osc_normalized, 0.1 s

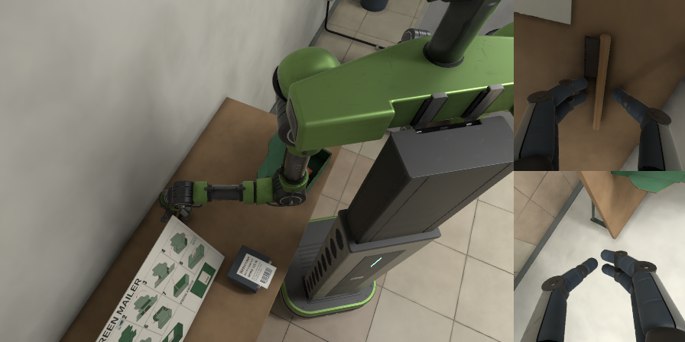R 549 -175 1026, 15 78 -61, -34 62 71, 4, tips 0 -11 145, 12 11 147, -12 10 146. L 161 629 816, -1 1 -100, 48 88 0, 35, tips 0 27 145, 12 -25 146, -12 -25 146. Base. Camera -374 395 2043, 48 -7 -88, -17 -99 -1

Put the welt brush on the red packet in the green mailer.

[0.000, 0.000, 0.000, 0.000, 0.000, 0.000, 0.94, 0.000, 0.000, 0.000, 0.000, 0.000, 0.000, 0.000, 0.000, 0.000, 0.001, 0.003, 0.006, 0.000, 0.000, 0.000, 0.56, 0.000, -0.006, -0.006, 0.000, 0.006, -0.006, 0.000, 0.007, -0.006, 0.000, 0.000, 0.000]
